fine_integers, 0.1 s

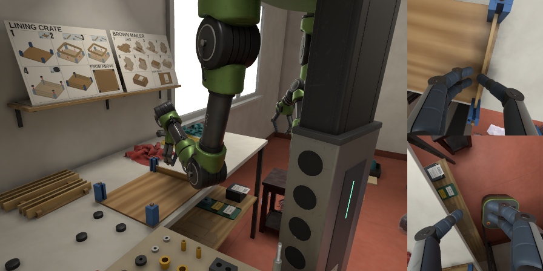R 338 -447 175, 0 0 -100, -100 -9 0, 44, tips 0 -31 146, 12 30 146, -12 30 146. L 499 117 90, -4 12 -99, 39 -91 -13, 6, tips 0 11 143, 12 -12 146, -12 -12 146. Base. Camera -393 680 553, 73 -61 -31, -63 -77 2
33778,-44738,17491,-23166,21217,-31,4359,0,-3087,14561,1152,2982,14644,-1151,2981,14644,49904,11742,8954,-29525,-6009,257,600,0,1137,14343,1151,-1173,14603,-1151,-1174,14605,0,0,0

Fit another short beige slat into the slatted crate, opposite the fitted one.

33784,-44697,17508,-23164,21216,-38,4406,0,-3110,14585,1152,3038,14686,-1152,3038,14686,51580,17259,10497,-28946,-8726,221,1045,0,1436,14543,1152,-1370,14605,-1151,-1372,14606,3,3,0
